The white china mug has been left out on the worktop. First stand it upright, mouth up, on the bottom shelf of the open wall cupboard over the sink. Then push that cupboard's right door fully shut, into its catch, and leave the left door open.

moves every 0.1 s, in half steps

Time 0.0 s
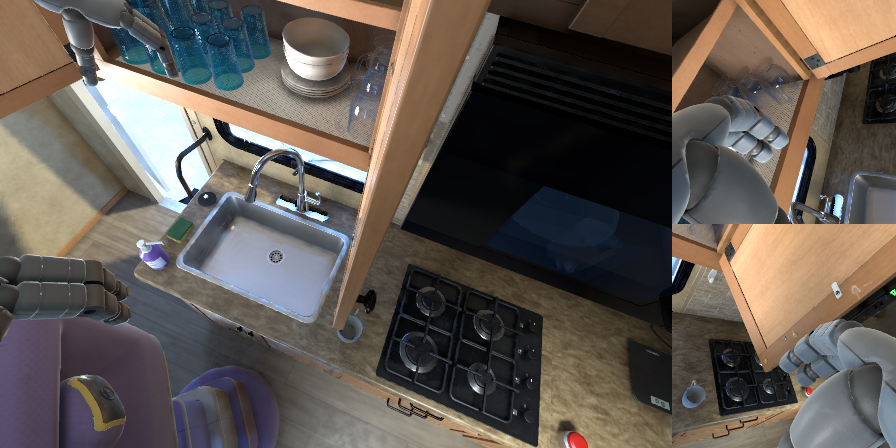C559 R448561260500600500592500539083t517489604i526592607m507592607e448540181 L433567348500600500408500461083t517511604i526408607m507408607e347563341

R499498496 L499498496
R499500496 L499500496
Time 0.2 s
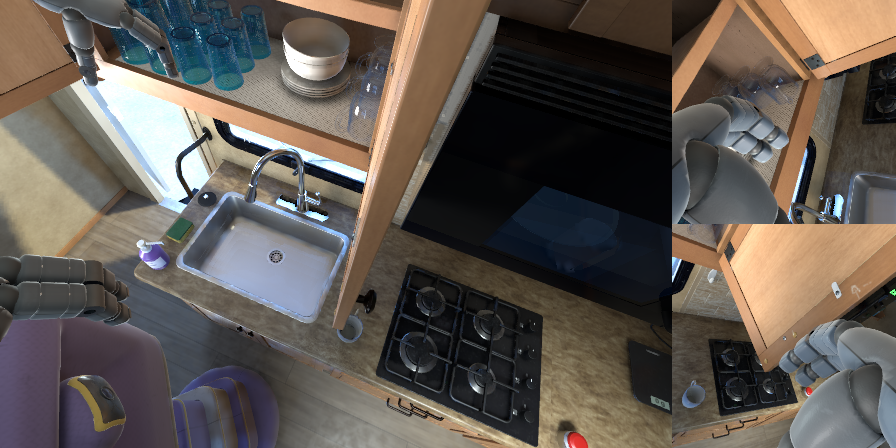C559 R448561260500600500592500539083t517489604i526592607m507592607e448540181 L433568348500600500408500461083t517511604i526408607m507408607e347563341

R499506496e507512504 L499506496e499506499
R497514494e512524508 L499512496e500514497
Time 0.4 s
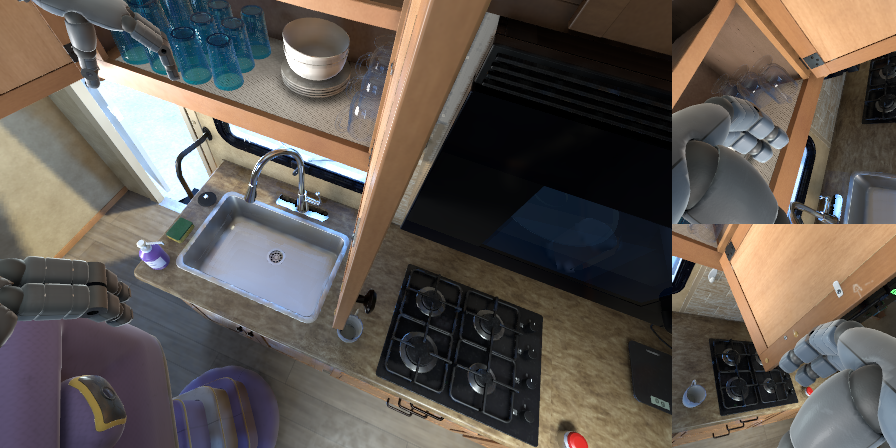C559 R448562260500600500592500539083t517489604i526592607m507592607e449541181 L433569348500600500408500460083t517511604i526408607m507408607e347563341

R497522494e514534509 L497520494e500522497
R499530496e511540509 L497528494e500530497
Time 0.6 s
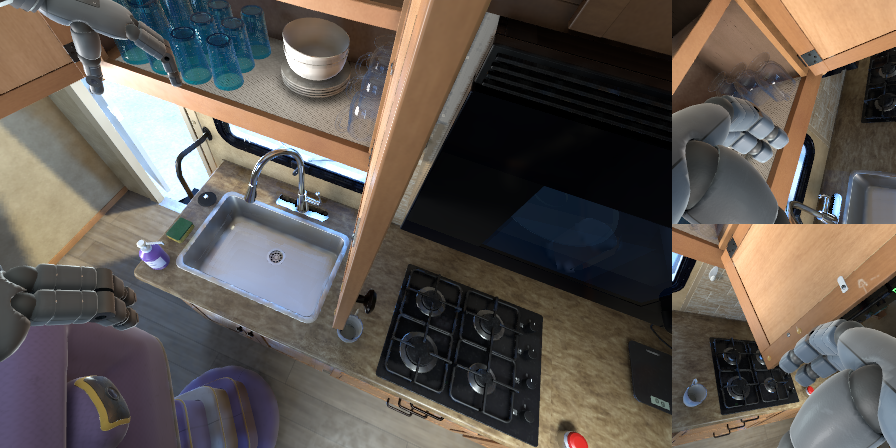C559 R448565260500600500592500539083t517489604i526592607m507592607e450544182 L433572348500600500408500460083t517511604i526408607m507408607e347565341

R499538496e510546507 L499536496e500536497
R496544496e510550507 L499542496e499542499
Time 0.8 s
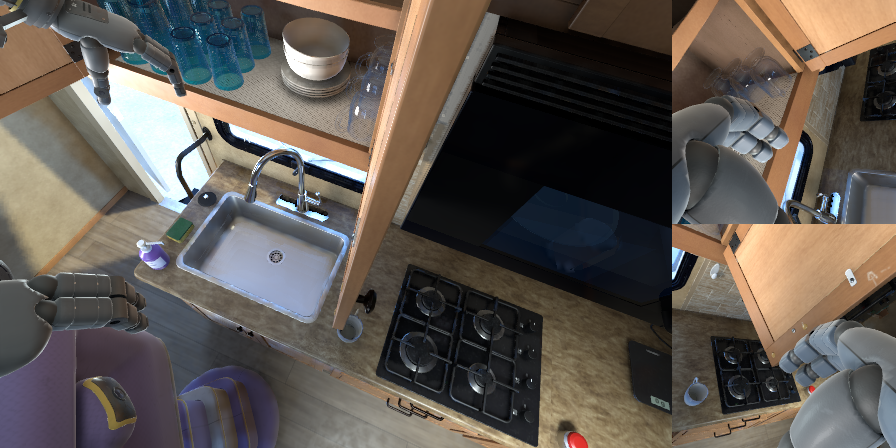C559 R448570260500600500592500539083t517489604i526592607m507592607e451549182 L433576348500600500408500460083t517511604i526408607m507408607e347569341

R496550496e514552506 L497548494e496546501
R499546496e511550506 L497546494e497546503
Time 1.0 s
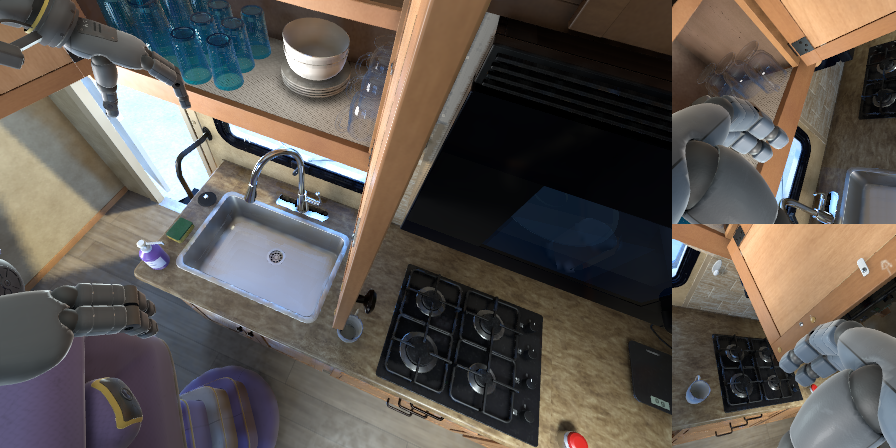C559 R448575260500600500592500539083t517489604i526592607m507592607e453555183 L433582348500600500408500460083t517511604i526408607m507408607e346574341

R499542496e510548505 L499542496e499542501
R499540496e507546504 L499540496e500540500
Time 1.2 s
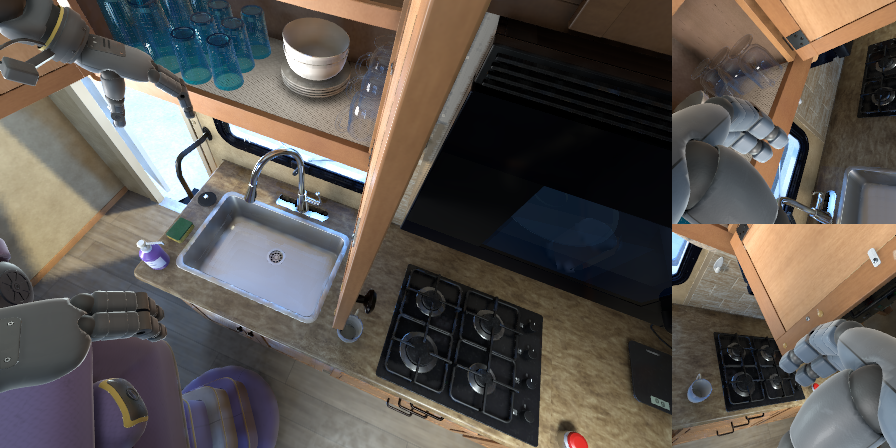C559 R448580260500600500592500539083t517489604i526592607m507592607e454560184 L433587348500600500408500460083t517511604i526408607m507408607e346579341

R499536496e504544504 L499536496e501538499
R499538496e504544504 L499536496e501540499
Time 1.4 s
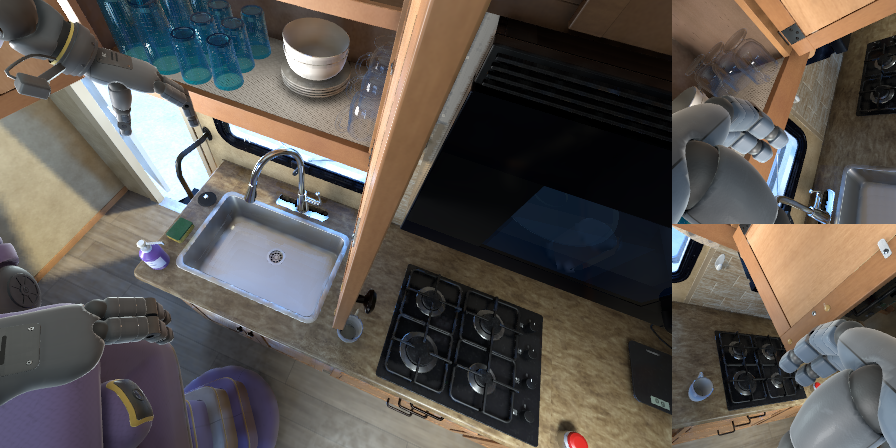C559 R448584260500600500592500539083t517489604i526592607m507592607e454564184 L433591348500600500408500460083t517511604i526408607m507408607e346583341

R497540494e506546503 L497540497e500542500
R497540494e504546504 L497540497e500542500
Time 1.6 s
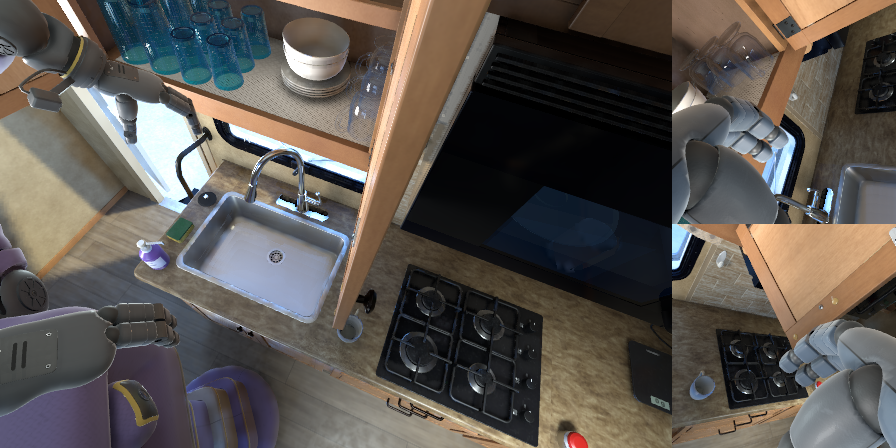C559 R448589260500600500592500539083t517489604i526592607m507592607e455569184 L433596348500600500408500460083t517511604i526408607m507408607e346588341

R499540496e504546504 L499538496e500542500
R499538496e504546504 L497536494e501540499
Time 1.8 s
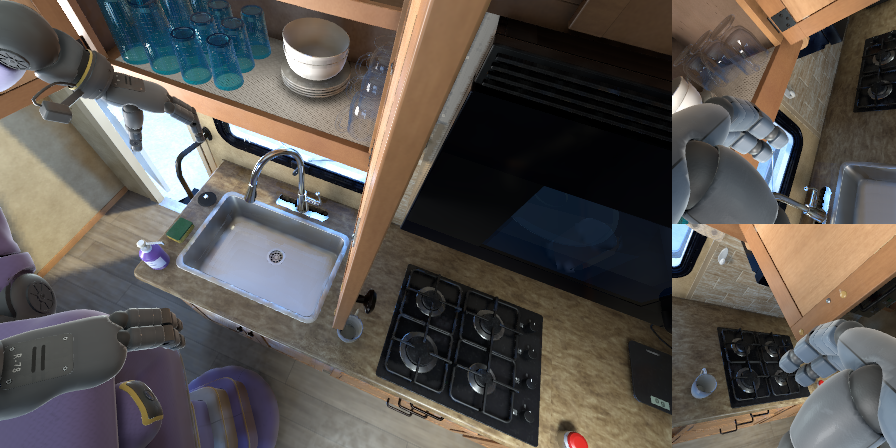C559 R448593260500600500592500539083t517489604i526592607m507592607e455574185 L433600348500600500408500460083t517511604i526408607m507408607e346592341

R499540496e505546506 L497540494e500542500
R499540496e504546504 L499540496e501542501
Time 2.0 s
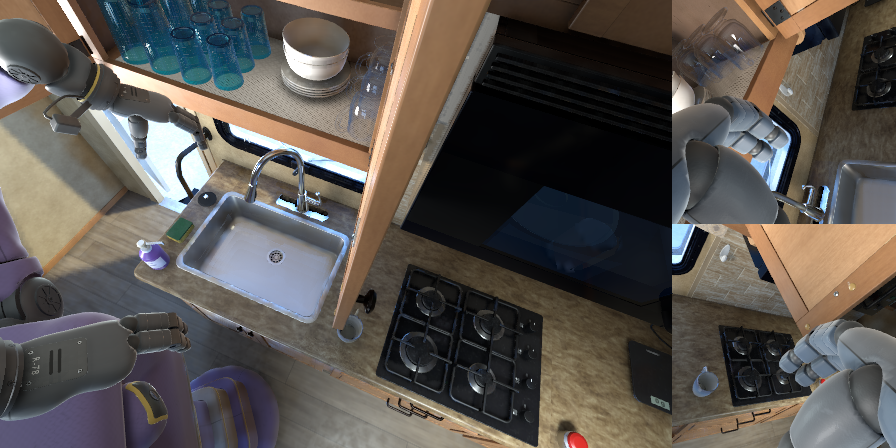C559 R448598260500600500592500539083t517489604i526592607m507592607e456579185 L433605348500600500408500460083t517511604i526408607m507408607e346597341

R499542496e506546503 L499540496e501542501
R499540496e504546504 L499538496e503542500
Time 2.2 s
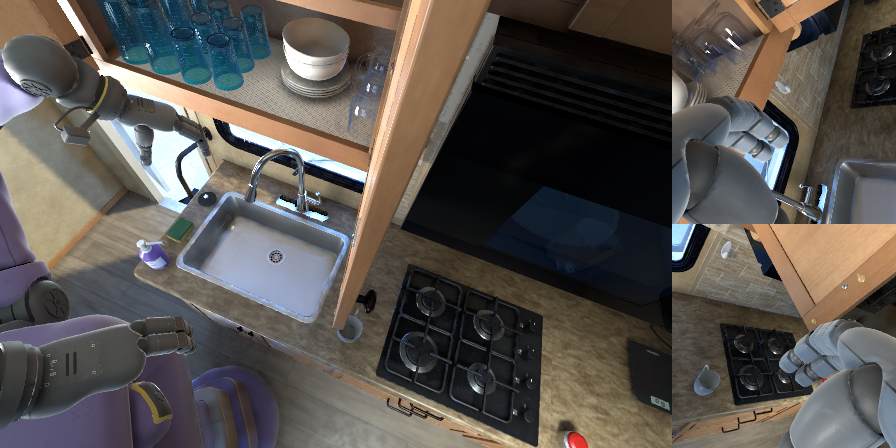C559 R448603260500600500592500539083t517489604i526592607m507592607e456584185 L433609348500600500408500460083t517511604i526408607m507408607e346601341

R499540496e504546504 L499540496e501544501
R499540496e504546504 L499538496e503542500
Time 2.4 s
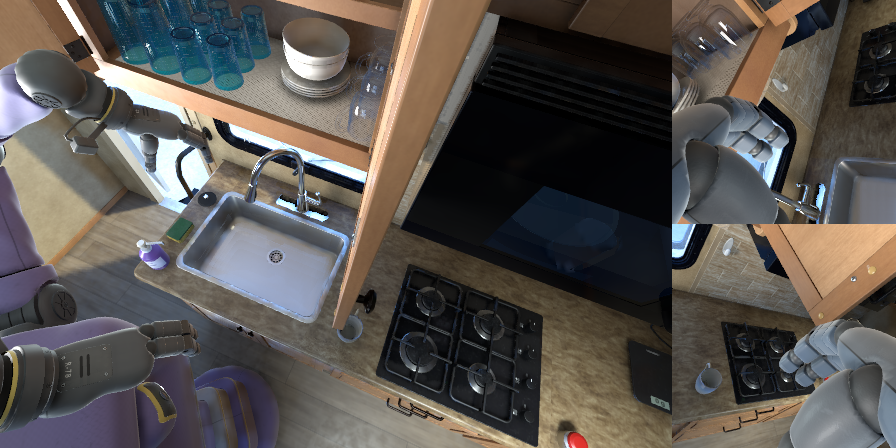C559 R448607260500600500592500539083t517489604i526592607m507592607e457589186 L433614348500600500408500460083t517511604i526408607m507408607e346606341

R499542496e505546506 L499540496e501542501
R499542496e507546504 L499542496e501542501
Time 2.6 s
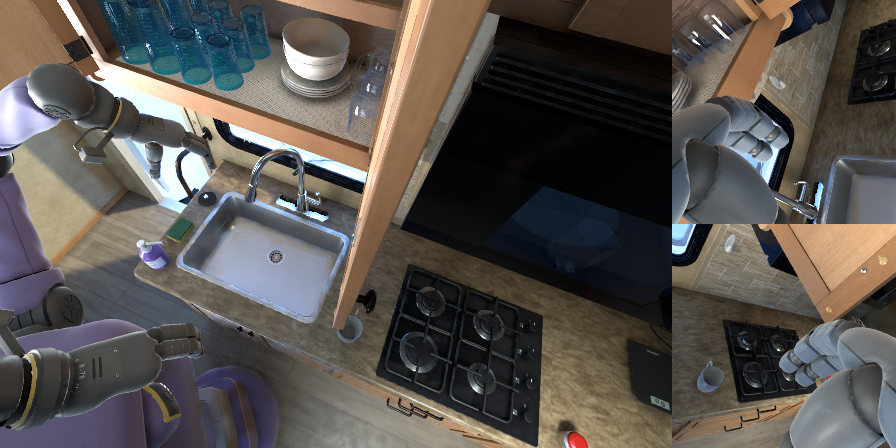C559 R448612260500600500592500539083t517489604i526592607m507592607e457594186 L433619348500600500408500460083t517511604i526408607m507408607e346611341

R499538496e504544504 L499538496e501542501
R499538496e504544504 L497536497e504542502
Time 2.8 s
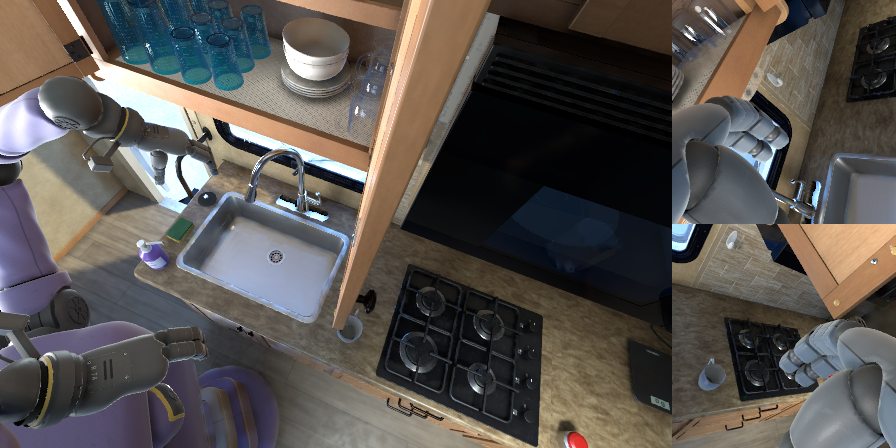C559 R448616260500600500592500539083t517489604i526592607m507592607e458599186 L433623348500600500408500460083t517511604i526408607m507408607e346615341

R497538497e505544506 L497538497e504542502
R497540497e508546506 L499542496e503544503
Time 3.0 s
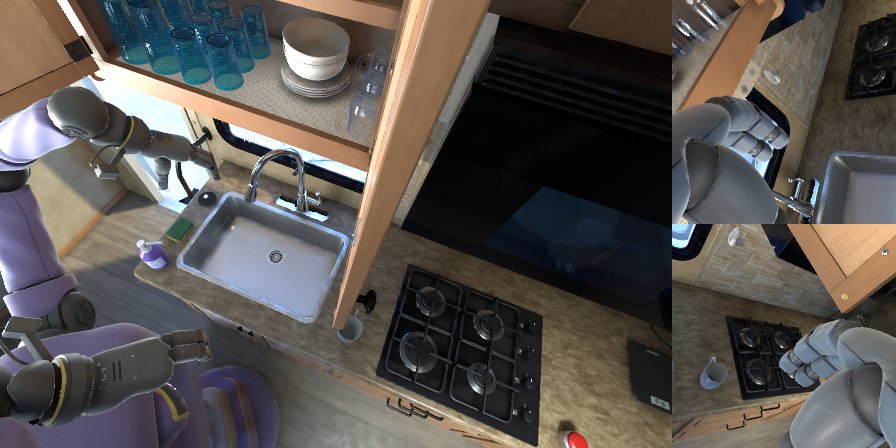C559 R448621260500600500592500539083t517489604i526592607m507592607e458603187 L433628348500600500408500460083t517511604i526408607m507408607e346620341

R499540496e507544504 L499540496e504542502
R499540496e507544504 L499538496e504542502
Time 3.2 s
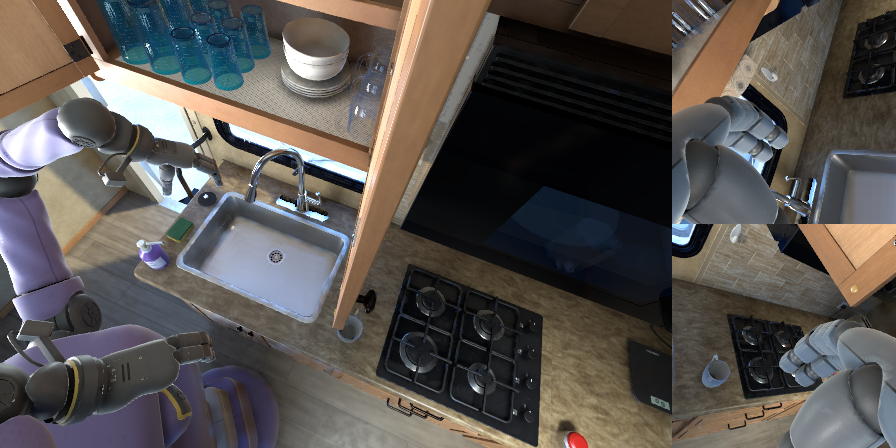C559 R448626260500600500592500539083t517489604i526592607m507592607e459608187 L433632348500600500408500460083t517511604i526408607m507408607e346625341

R499540496e507544504 L499538496e504542502
R499538496e507544507 L499538496e504542502
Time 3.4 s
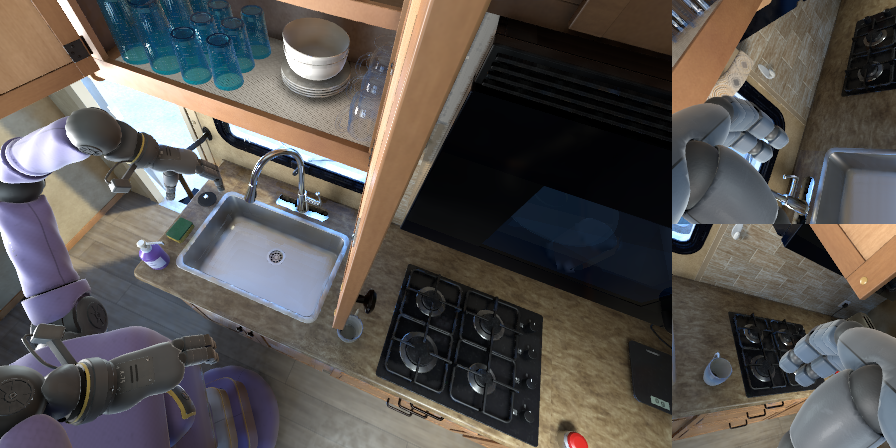C559 R449630260500600500592500539083t517489604i526592607m507592607e460613188 L433637348500600500408500460083t517511604i526408607m507408607e346629342

R497536494e507544507 L499538496e504542502
R496536496e507544507 L497536497e504542502
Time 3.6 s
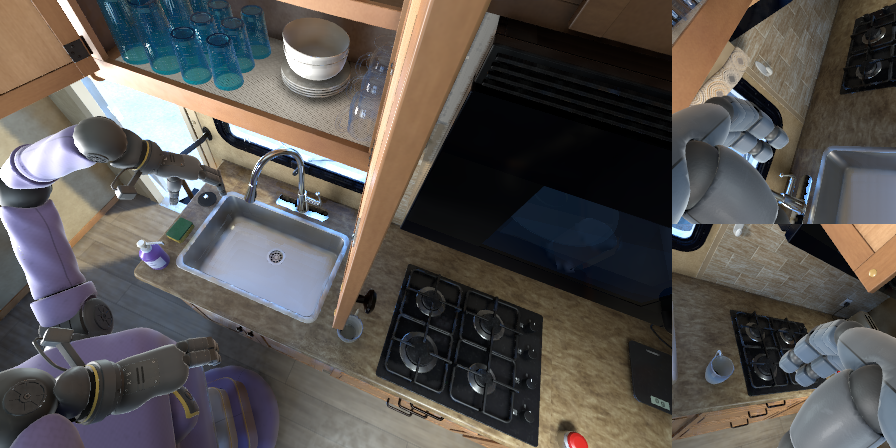C559 R448634260500600500592500539083t517489604i526592607m507592607e461617188 L433641348500600500408500460083t517511604i526408607m507408607e347634342

R497532497e504542507 L497530497e504540499
R497524497e501538507 L497522497e506532497
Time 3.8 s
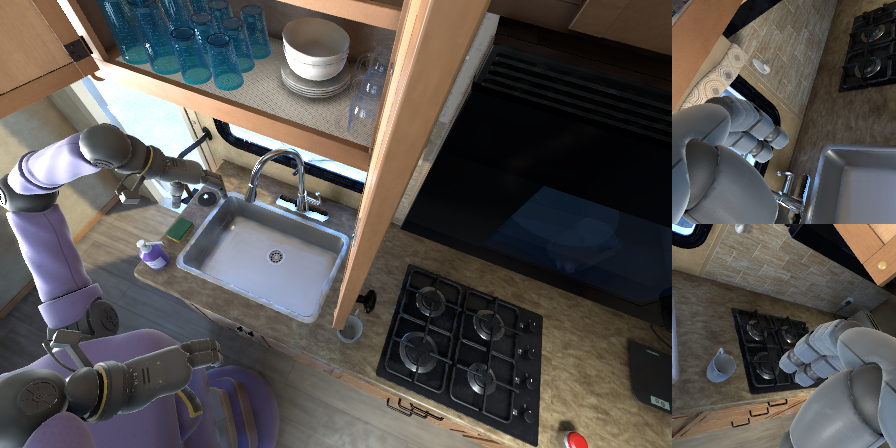C559 R448638260500600500592500539083t517489604i526592607m507592607e461622189 L433644348500600500408500460083t517511604i526408607m507408607e347638342

R497516494e503526506 L497514494e504522499
R497508494e504516504 L497508494e501512499
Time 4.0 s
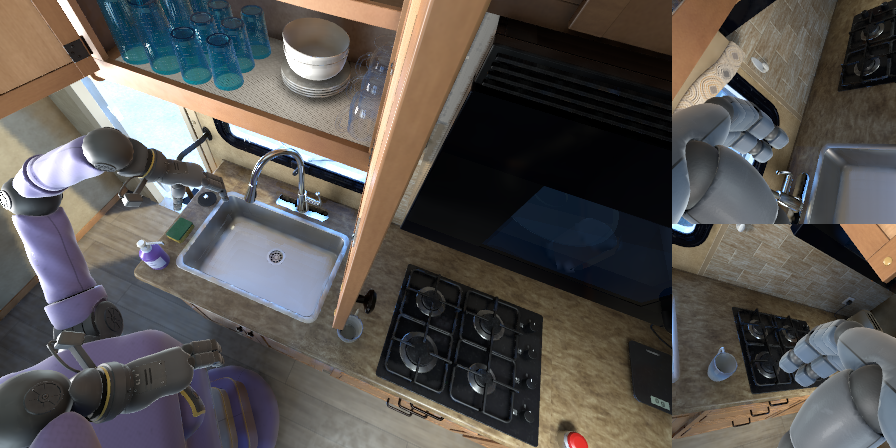C559 R448639260500600500592500539083t517489604i526592607m507592607e461625190 L433646348500600500408500460083t517511604i526408607m507408607e347641341

L497500494
hold
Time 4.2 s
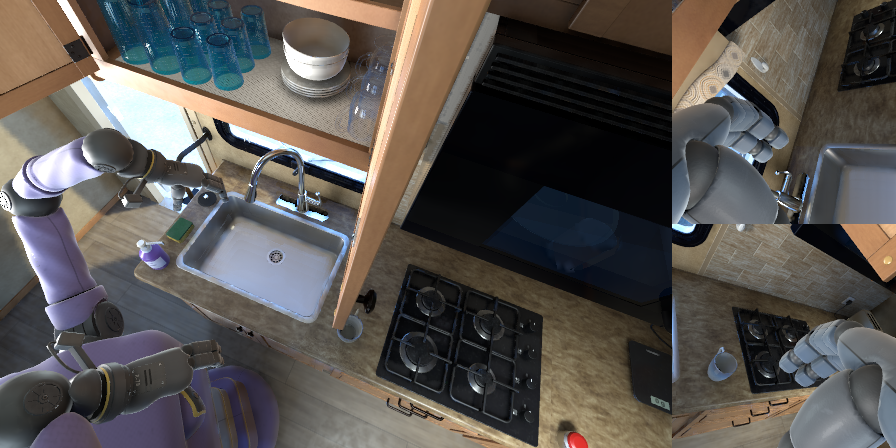C559 R448639260500600500592500539083t517489604i526592607m507592607e461626190 L433646348500600500408500460083t517511604i526408607m507408607e347641341

hold
hold
hold
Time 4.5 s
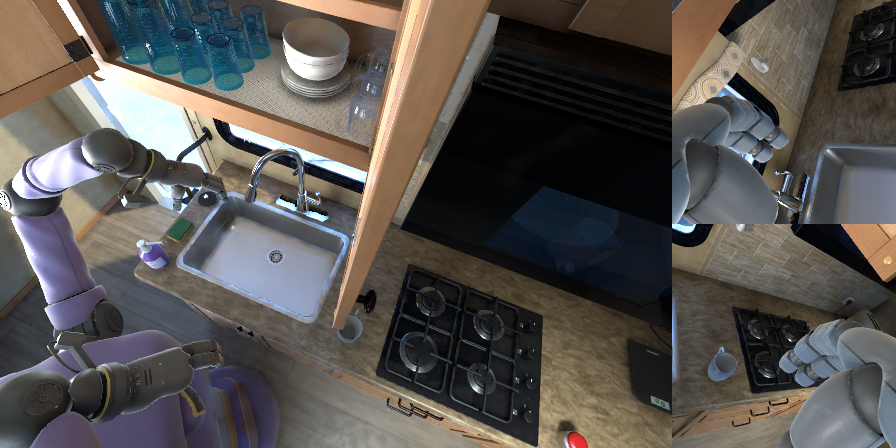C559 R448639260500600500592500539083t517489604i526592607m507592607e461626190 L433646348500600500408500460083t517511604i526408607m507408607e347641341

Lt500501500i500499500m500499500
Lt500506497i500494497m500494497
Lt500513493i500486492m500490494
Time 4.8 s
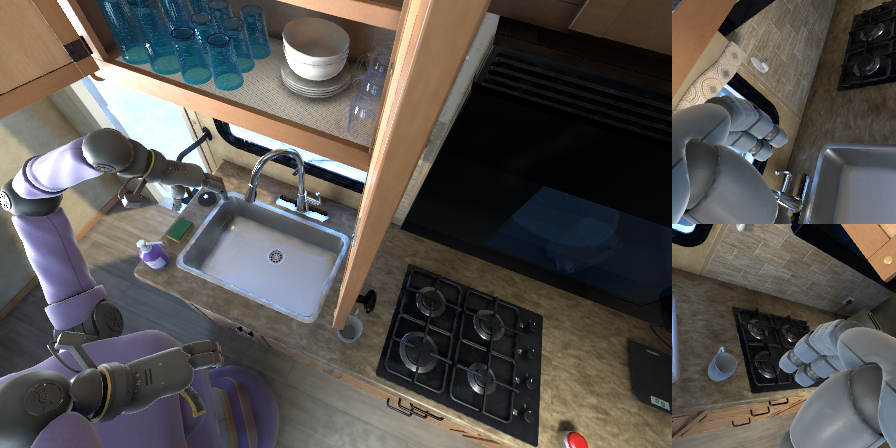C559 R448639260500600500592500539083t517489604i526592607m507592607e461626190 L433646348500600500408500460083t517514603i526405605m507405605e347641341

Lt499516489i500482487m500483488
Lt500514490i500484488m500488491
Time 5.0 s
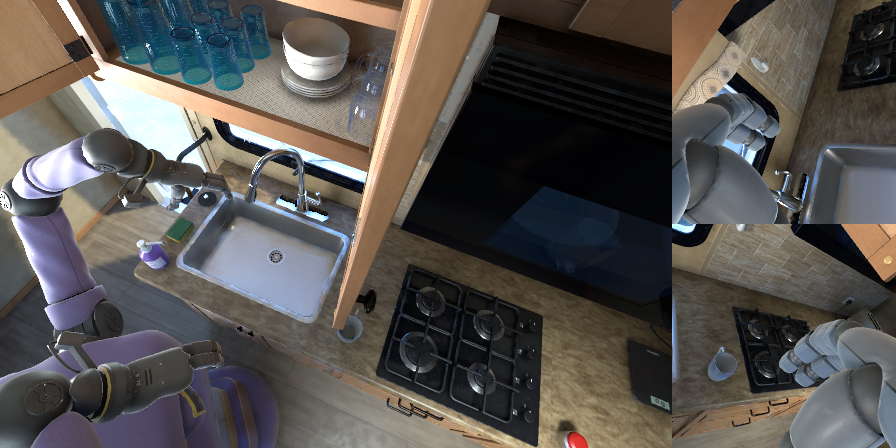C559 R448639260500600500592500539083t517489604i526592607m507592607e461626190 L433646348500600500408500460083t516525596i526394598m507394598e347641341

Lt500509492m500491492
Lm500495496
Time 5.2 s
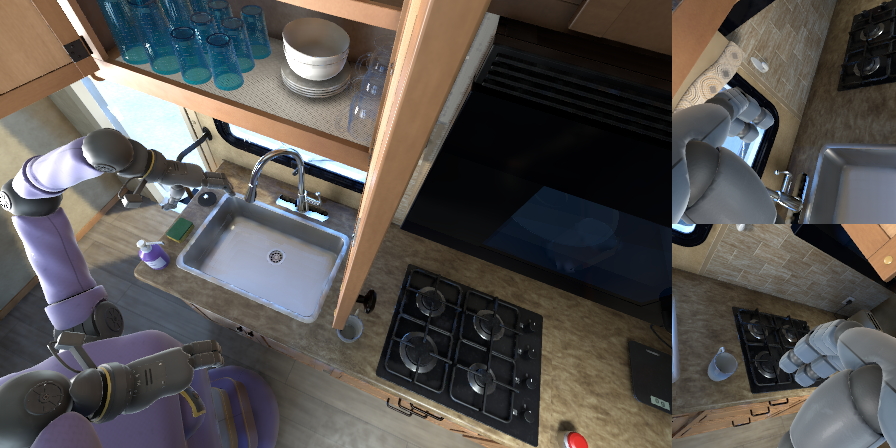C559 R448639260500600500592500539083t517489604i526592607m507592607e461626190 L433646348500600500408500460083t517530592i526389593m507389593e347641341

hold
hold
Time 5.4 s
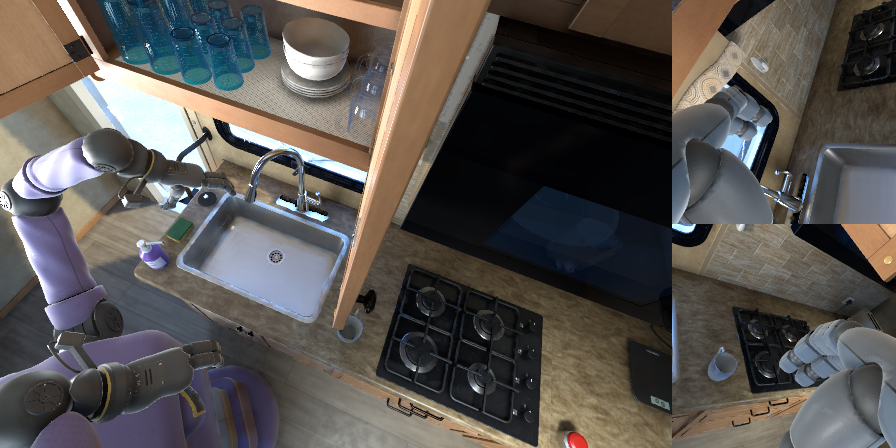C559 R448639260500600500592500539083t517489604i526592607m507592607e461626190 L433646348500600500408500460083t517531591i526387592m507387592e347641341

L501510504502496493500t500497503i500505504m500505504
L504524513502490487500
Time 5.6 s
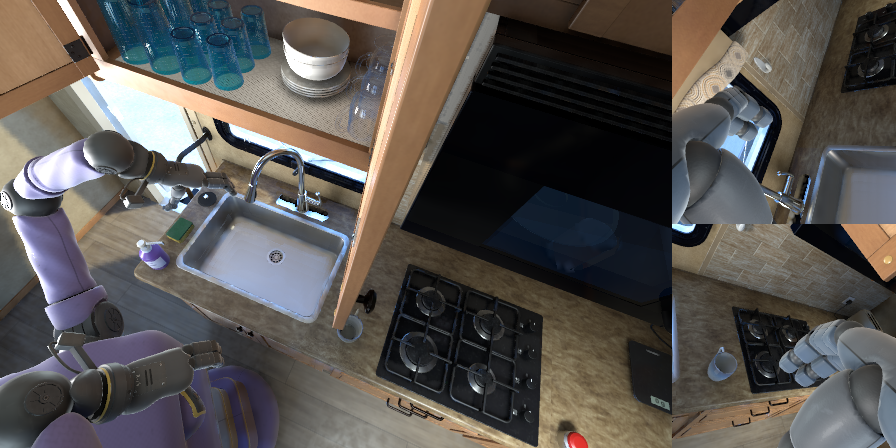C559 R448639260500600500592500539083t517489604i526592607m507592607e461626190 L433648349504600500409503458083t517530592i526389594m507389594e346642342

L506542524501486480500t500497503i500505504m500505504
L509554530502482473500t500497502i500505504m500505504
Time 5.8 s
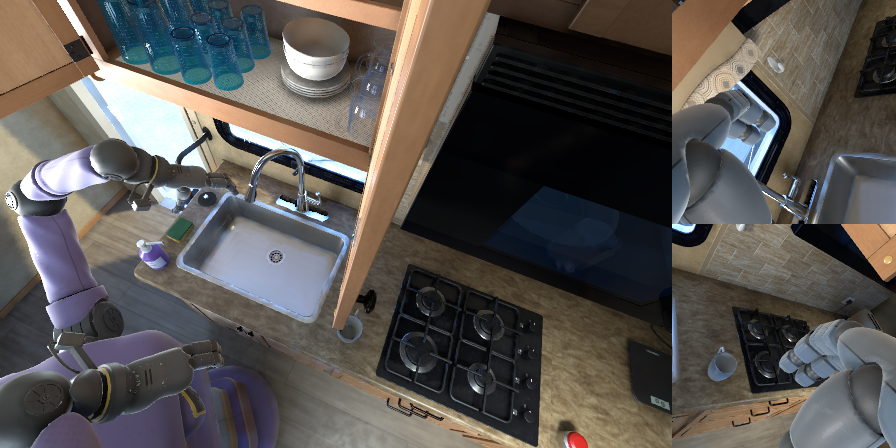C559 R448639260500600500592500539083t517489604i526592607m507592607e461626190 L434653352511599501412510453083t517528594i526392596m507392596e344647345

L512560533502480470500i500504503m500504503
L514562533502478470500
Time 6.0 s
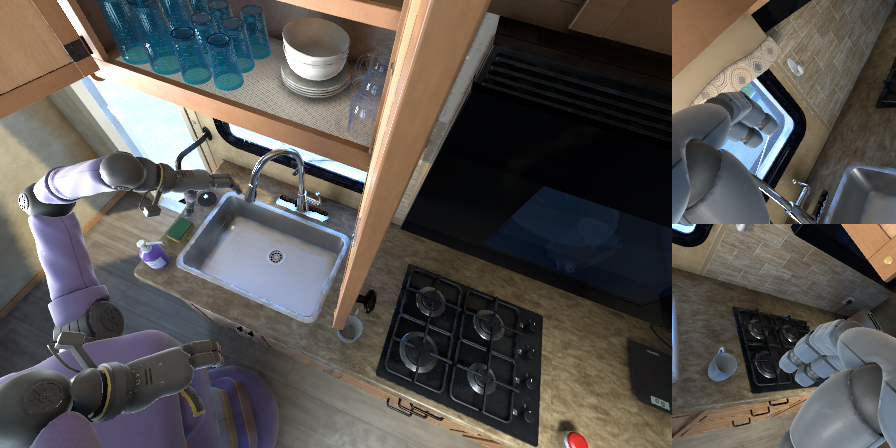C559 R448639260500600500592500539083t517489604i526592607m507592607e461626190 L436660356522597503418520447083t517526595i526395599m507395599e341656349

L514564533502478470500t500497502i500505502m500502501
L513562532502480470500t500499501i500501501
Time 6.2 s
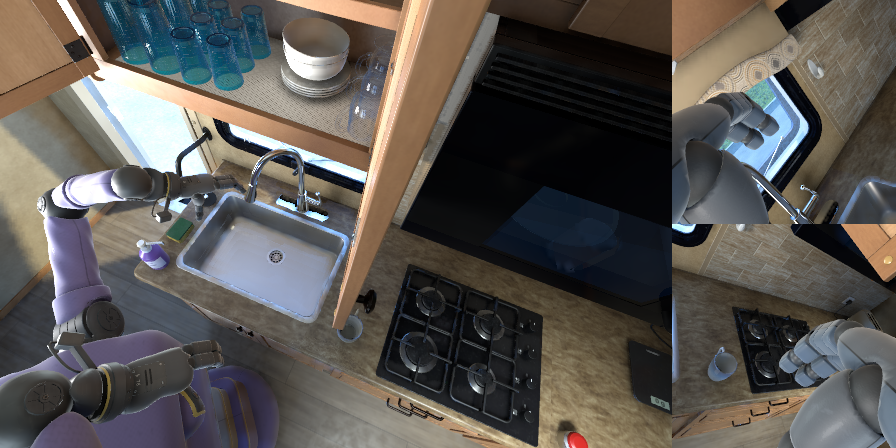C559 R448639260500600500592500539083t517489604i526592607m507592607e461626190 L438667360532594506425529441083t517525596i526397599m507397599e341668353

L516560526502480470500t500497502i500503501m500501501
L520560522501478472500t500502499i500499500m500499500e558654528
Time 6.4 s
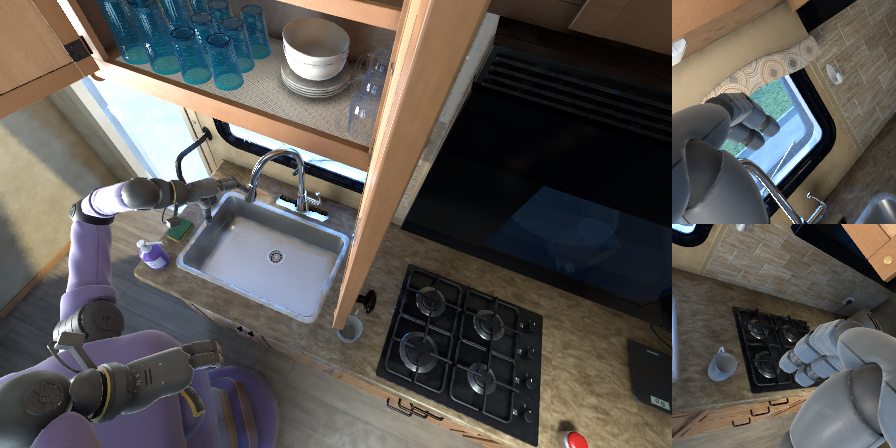C559 R448639260500600500592500539083t517489604i526592607m507592607e461626190 L440674363542590509433537436083t517524596i526397600m507397600e346685358

L525566512500476473500t500499501i500501501m500501500e554638508
L527570502495474474500i500499500m500499500e540616493
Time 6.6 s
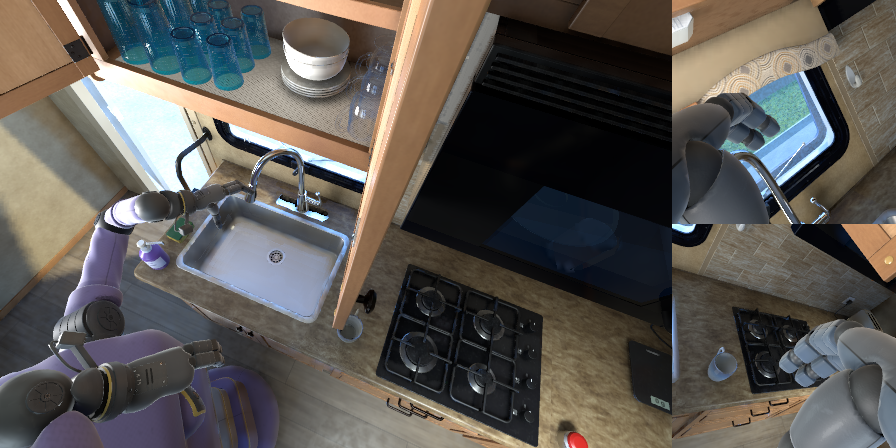C559 R448640260500600500592500539083t517489604i526592607m507592607e461626190 L443681364550586512443543430083t517524596i526397600m507397600e352700359

L537572484492472474500e529582490
L545572469491472476500e527550491
